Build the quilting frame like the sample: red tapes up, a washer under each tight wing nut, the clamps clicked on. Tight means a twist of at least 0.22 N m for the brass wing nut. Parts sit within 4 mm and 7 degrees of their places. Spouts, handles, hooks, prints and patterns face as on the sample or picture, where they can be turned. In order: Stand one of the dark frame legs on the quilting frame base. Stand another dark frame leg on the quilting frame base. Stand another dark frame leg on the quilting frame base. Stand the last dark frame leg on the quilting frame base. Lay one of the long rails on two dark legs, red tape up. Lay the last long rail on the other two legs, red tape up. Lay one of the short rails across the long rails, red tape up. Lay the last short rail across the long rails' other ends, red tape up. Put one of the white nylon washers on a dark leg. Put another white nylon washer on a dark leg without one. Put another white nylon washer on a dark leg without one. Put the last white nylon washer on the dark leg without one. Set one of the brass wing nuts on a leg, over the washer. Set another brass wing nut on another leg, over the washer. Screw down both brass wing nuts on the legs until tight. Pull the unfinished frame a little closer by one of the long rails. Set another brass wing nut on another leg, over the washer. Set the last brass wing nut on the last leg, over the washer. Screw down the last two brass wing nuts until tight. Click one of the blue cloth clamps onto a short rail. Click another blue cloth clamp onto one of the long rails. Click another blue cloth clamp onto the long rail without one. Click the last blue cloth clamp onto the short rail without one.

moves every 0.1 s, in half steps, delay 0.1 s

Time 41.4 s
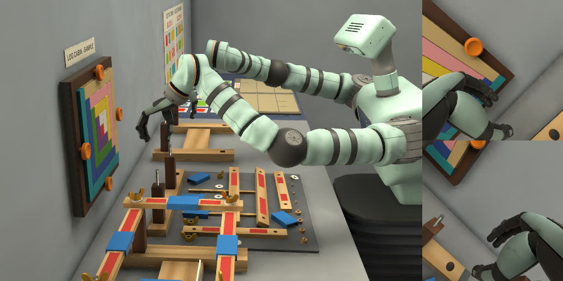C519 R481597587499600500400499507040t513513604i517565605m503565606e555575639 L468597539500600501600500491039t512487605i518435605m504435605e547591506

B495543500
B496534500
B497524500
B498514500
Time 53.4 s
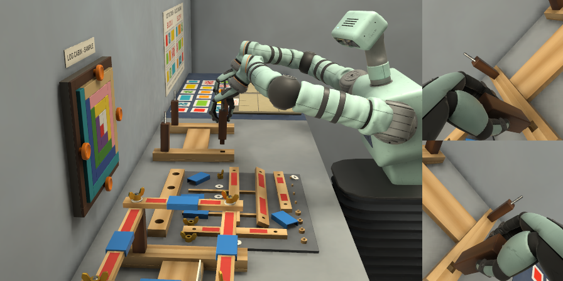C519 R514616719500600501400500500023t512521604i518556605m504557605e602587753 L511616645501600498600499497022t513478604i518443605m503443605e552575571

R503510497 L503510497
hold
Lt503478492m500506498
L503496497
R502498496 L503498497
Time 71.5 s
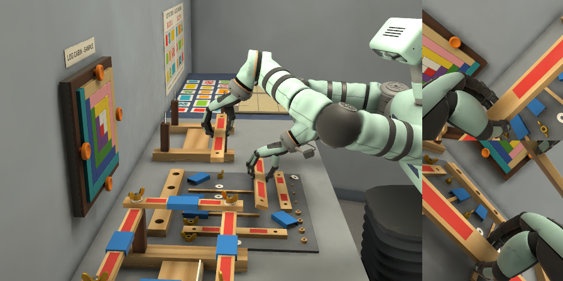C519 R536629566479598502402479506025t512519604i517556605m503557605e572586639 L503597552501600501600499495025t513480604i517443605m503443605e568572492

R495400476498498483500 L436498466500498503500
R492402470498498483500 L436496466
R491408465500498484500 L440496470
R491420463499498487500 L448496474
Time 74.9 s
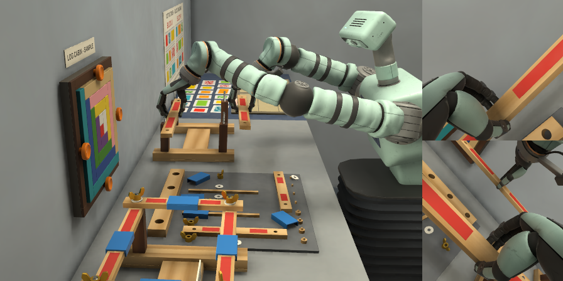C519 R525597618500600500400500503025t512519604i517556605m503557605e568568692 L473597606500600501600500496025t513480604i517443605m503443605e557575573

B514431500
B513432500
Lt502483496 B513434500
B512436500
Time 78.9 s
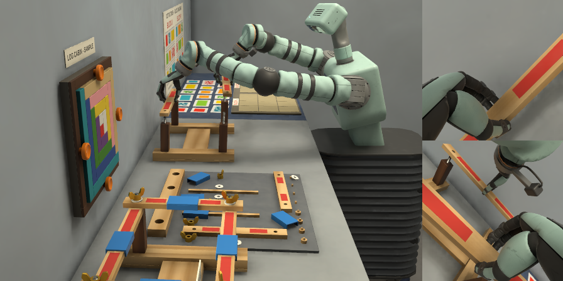C519 R515597701500600500400500503025t512518604i517555605m503556605e558568771 L463610684499600500600501495025t513480604i517443605m503443605e548583643

L503524500
L504520502
L504516502
L504510502
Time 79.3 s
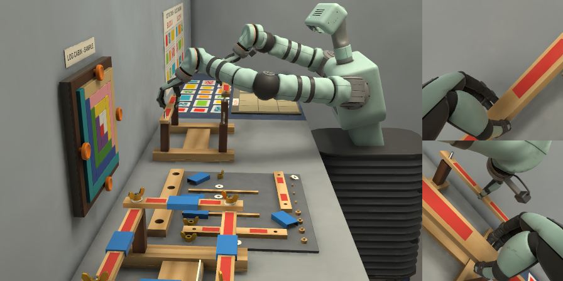C519 R515597701500600500400500503025t513518604i517555605m503556605e558568771 L463615684499600500600501495025t513480604i517443605m503443605e548586641

hold
Lt500483495
hold
hold
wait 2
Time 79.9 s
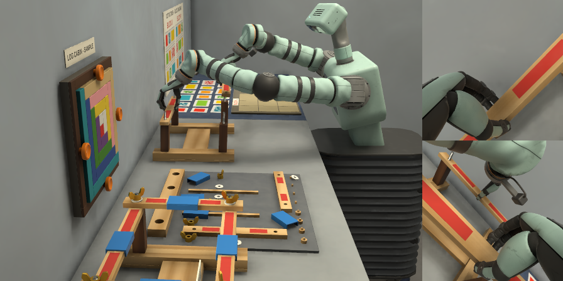C519 R515597701500600500400500503025t513518604i517555605m503556605e558568771 L463616684499600500600501495025t513480604i517443605m503443605e548586641

L501496502
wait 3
Lt500491498i500506498m500503499
Lt501500500i500501500m500501500
Lt500501500i500499500m500499500
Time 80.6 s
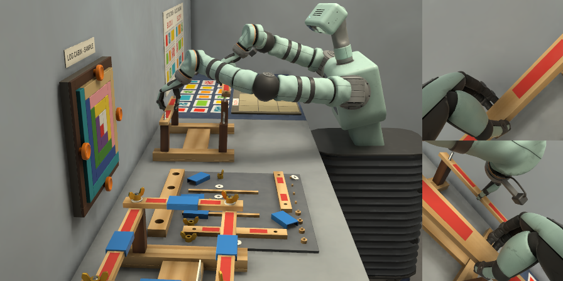C519 R515597701500600500400500503025t513518604i517555605m503556605e558568771 L463616684499600500600501495025t513481604i517443605m503443605e548586642

Lt500501500i500498500m500498500
Lt500501500i500497500m500497500
Lt500502500i500497500m500497500
Lt500503500i500497500m500497500
Lt500502500i500497500
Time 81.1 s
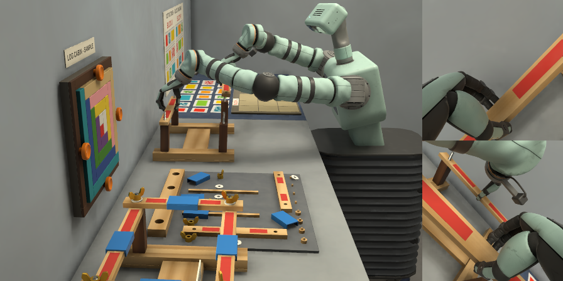C519 R515597701500600500400500503025t513518604i517555605m503556605e558568771 L463616684499600500600501495031t513484604i517439605m503439605e548586642

Lt500501500m500498500
hold
R503496516 L504492502
R501496541 L504486502
R497496566500500497500 L504480502
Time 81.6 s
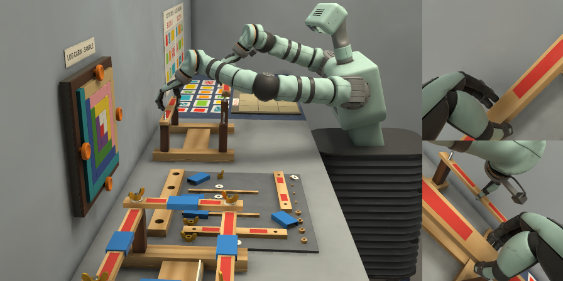C519 R515597703499600500400499503025t513518604i517555605m503556605e558568775 L463615684499600500600501495035t513485604i517437605m503437605e548585642

R495496586t501517496 L504476505m501500500
R496496596 L504474502t500499500
R496496599500500497500 L504470502
R495496597502500496500 L504466502
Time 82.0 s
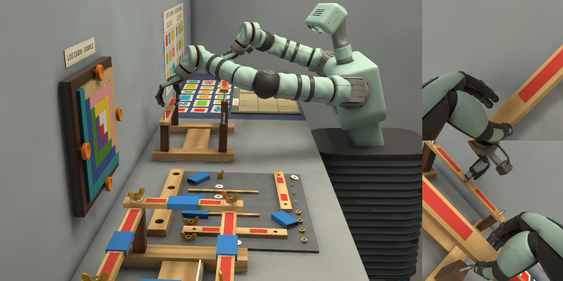C519 R513597722501600500400501503025t512518604i517555605m503556605e560570794 L463611684499600500600501495035t513485604i517437605m504437605e548583643

R495496597e516522571 L504466502
R495496597e519524568 L504468502
R495496597502500496500e525526568 L503470500
R495496597 L504472499
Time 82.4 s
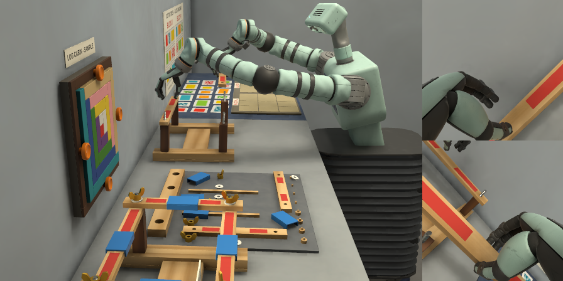C519 R511597744502600500400502503025t512518604i517555605m503556605e565574810 L463604685499600500600501495034t513484604i517437605m504437605e548580645

R493496596 L506472500
R497496590502500499500 L504476499
R497496582502500496500 L504480499
R497496569 L504482499
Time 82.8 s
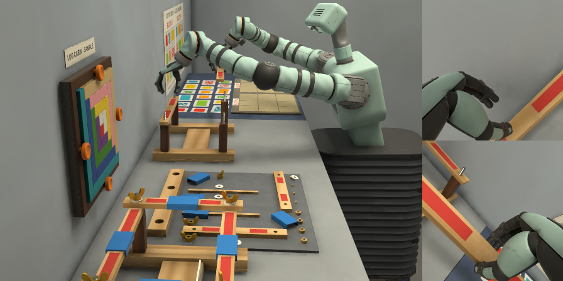C519 R510596765505600501400505502025t512518604i517555605m503556605e573577823 L463599685499600500600501495034t513484604i517437605m504437605e548577647

R496496554 L503484500
R500496534 L504488499
hold
R501496502 L503496497
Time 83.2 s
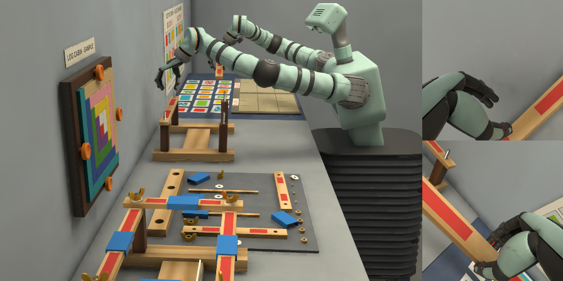C519 R509596776506600501400506502025t512518604i517555605m503556605e576578827 L463596685499600500600501495034t513484604i517437605m504437605e548576648

hold
hold
hold
R503496497
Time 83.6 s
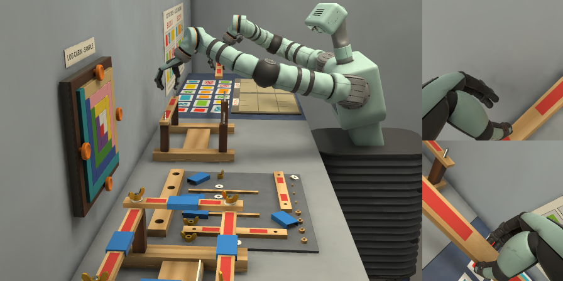C519 R509596776506600501400506502025t512518604i517555605m503556605e576578827 L463596685499600500600501495034t513484604i517437605m504437605e548576648

R502496496 L507496496
R502496496
L503498497
hold
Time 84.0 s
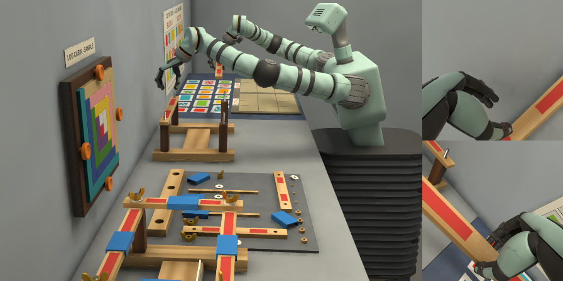C519 R509596775506600501400506503025t512518604i517555605m503556605e576578827 L463596684499600500600501495034t513484604i517437605m504437605e548576648

hold
hold
B499505500
B498515500
B497525500
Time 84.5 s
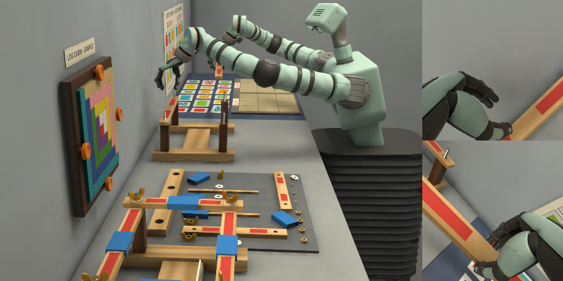C519 R509597775506600501400506502025t512518604i517555605m503556605e576578824 L463596684499600500600501495034t513484604i517437605m504437605e548576645

L505498485 B497534501
B495543502
B494550501
B494556501
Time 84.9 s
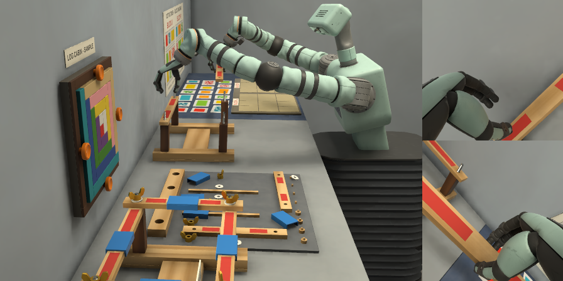C519 R509597756506600501400506502025t512518604i517555605m503556605e576578805 L464597665499600500600501495034t513484604i517437605m504437605e549576625

B493561502
B493564502
B493565501
B493564501
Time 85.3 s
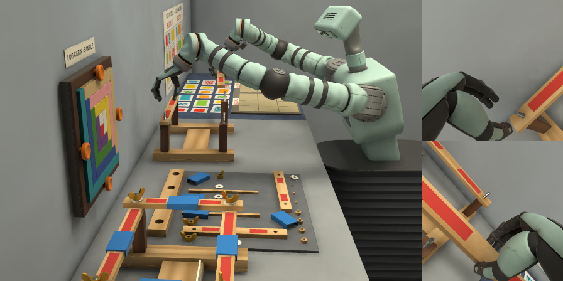C519 R510596728506600501400506502025t512518604i517555605m503556605e577578776 L465596637499600500600501496034t513484604i517437605m504437605e551576597

B492563502
B493559502
B494554501
B495548501
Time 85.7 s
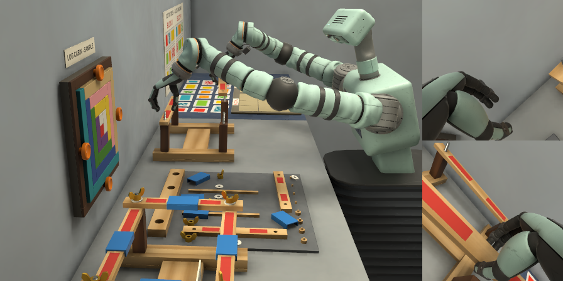C519 R511596699506600502400506501025t512518604i517555605m503556605e578578749 L467596608499600500600501496034t513484604i517437605m504437605e552576570

B495540501
B496530501
B498521501
B499511501
